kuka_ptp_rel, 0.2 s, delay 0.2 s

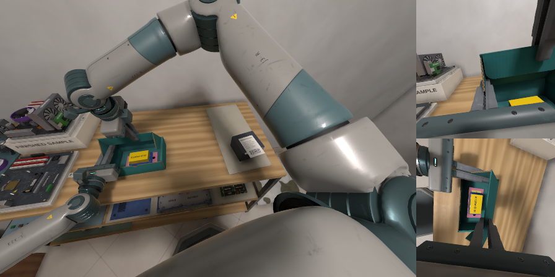R joints 111 -1 -111 96 -87 73 19, 583 94 178, 27 -7 -96, 93 -24 28, 12. L joints 39 57 -77 127 -38 -54 95, 632 218 109, 96 -25 -10, -25 -97 -1, 2. Torso joints 687. Base. Head -24 50. Camera 125 -29 607, 58 -26 -77, -40 -92 0

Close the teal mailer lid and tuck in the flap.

R: GRIP(19.5)
L: GRIP(0.0)
